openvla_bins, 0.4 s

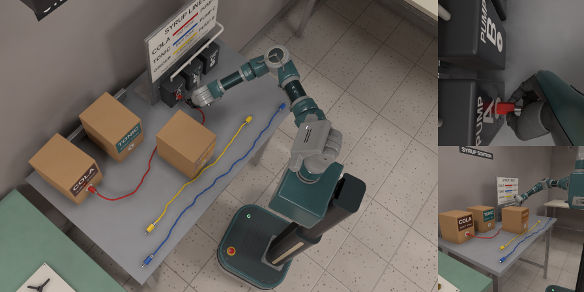R -165 -210 1833, -82 11 56, 54 -15 83, 0, tips 10 43 120, 15 69 126, 6 44 66, -10 41 58, -22 41 52. Base. Camera 1665, 9 -40 -91

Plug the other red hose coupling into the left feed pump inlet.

129 128 129 128 128 128 70 127 110 131 126 148 132 128 127 131 128 127 133 128 127 131 128 128 128
